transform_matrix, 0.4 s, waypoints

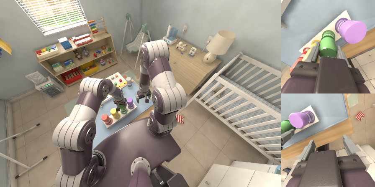R 311 -245 242, 0 0 -100, -12 -99 0, 94. L 384 -67 168, 2 0 -100, -66 -75 -2, 56. Base. Camera -3 -37 941, 46 -26 -85, -50 -87 0
right matrix: 0.993 -0.117 -0.004 0.311 -0.117 -0.993 0.001 -0.245 -0.004 0.000 -1.000 0.242; gripper: 0.094
left matrix: 0.753 -0.658 0.024 0.384 -0.658 -0.753 0.003 -0.067 0.016 -0.018 -1.000 0.168; gripper: 0.056
base: 0.000 0.000 0.000

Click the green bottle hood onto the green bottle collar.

right matrix: 0.993 -0.117 -0.006 0.312 -0.117 -0.993 0.002 -0.246 -0.006 -0.001 -1.000 0.242
left matrix: 0.753 -0.658 0.009 0.383 -0.658 -0.753 -0.007 -0.068 0.011 -0.001 -1.000 0.148; gripper: 0.050
